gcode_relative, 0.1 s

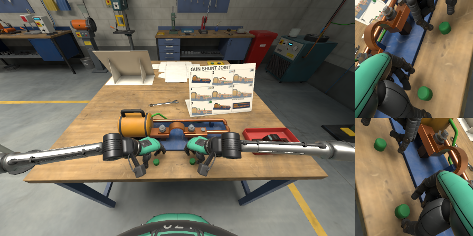R 350 -69 33, 0 -1 -100, 71 70 -1, 24, tips 15 20 124, 15 74 125, 7 43 74, -10 40 66, -21 39 59. L 346 97 33, -1 -1 -100, -71 70 0, 60, tips 15 -1 126, 18 -93 127, 4 -58 112, -10 -41 66, -21 -39 59. Base. Head 0 42. Camera 103 0 521, 71 0 -70, 0 -100 0

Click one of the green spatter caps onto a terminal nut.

T1 G91 G1 X0.0 Y0.0 Z0.0 A0.0 B0.0 C0.0 S23.9
T2 G91 G1 X0.0 Y0.0 Z0.0 A0.0 B0.0 C0.0 S95.6
T2 M100 (index) 2.8 -3.9 -1.6
T2 M100 (middle) 2.1 2.8 -0.4
